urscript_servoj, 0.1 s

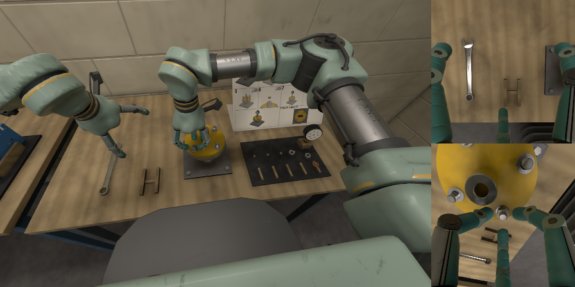R joints 96 12 -93 102 -118 105 64, 440 13 968, 0 0 -100, -99 14 0, 32, tips 0 -24 147, 20 12 146, -21 12 146. L joints 108 51 -100 132 -137 97 -7, 478 216 1029, 48 0 -88, 43 -87 23, 142, tips 0 82 147, 71 -41 147, -71 -41 147. Torso joints 359. Base. Head -8 52. Camera 101 -9 1387, 61 -9 -79, -14 -99 0
servoj([1.6745, 0.2143, -1.6272, 1.7812, -2.0643, 1.8382, 1.1235]) # right
rq_move(198) # right
set_thumb([0.000, -0.024, 0.147]) # right
set_index([0.020, 0.012, 0.146]) # right
set_middle([-0.021, 0.012, 0.146]) # right
servoj([1.8861, 0.8914, -1.7504, 2.3086, -2.3938, 1.6960, -0.1216]) # left
rq_move(0) # left
set_thumb([0.000, 0.082, 0.147]) # left
set_index([0.071, -0.041, 0.147]) # left
set_middle([-0.071, -0.041, 0.147]) # left
set_torso([0.359])
set_base([0.000, 0.000, 0.0000])
set_head([-0.1423, 0.9002])

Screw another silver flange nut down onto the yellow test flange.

servoj([1.7680, 0.2433, -1.6164, 1.7934, -1.9984, 1.8849, 0.9942]) # right
rq_move(199) # right
set_index([0.021, 0.012, 0.146]) # right
rq_move(1) # left
set_middle([-0.070, -0.041, 0.146]) # left
